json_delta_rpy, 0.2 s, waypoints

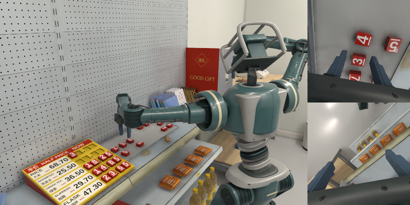R 347 -231 1262, 0 0 -100, 0 100 0, 110. L 432 497 988, 1 1 -100, -87 -49 -1, 50. Base. Camera -777 798 1561, 89 -35 -30, -38 -92 -4

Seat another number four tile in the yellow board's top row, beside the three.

{"right": {"position": {"x": -0.1, "y": 0.1, "z": 0.1}}, "left": {"position": {"x": 9.1, "y": -23.2, "z": -8.0}, "rotation": {"roll": -0.7, "pitch": 0.3, "yaw": -0.2}}, "base": {"forward": -0.1, "left": -0.1, "turn_left": 0.0}}
